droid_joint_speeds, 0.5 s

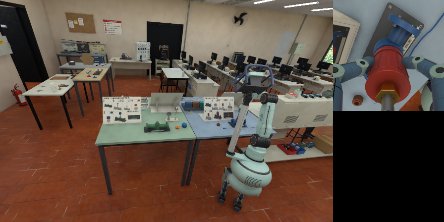R joints -18 8 97 -4 64 169, 429 133 993, 1 0 -100, -86 -51 -1, 48, tips 0 -32 146, 27 16 146, -28 16 146. Torso joints 168. Base. Camera -1293 456 1823, 82 29 -49, 37 -93 7

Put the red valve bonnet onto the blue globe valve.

[0.00, 0.00, 0.00, 0.00, 0.00, 0.00, 0.58, 0.000, -0.049, 0.014, 0.055, 0.031, 0.023, -0.057, 0.035, 0.023, 0.000, 0.000, 0.000, 0.000]
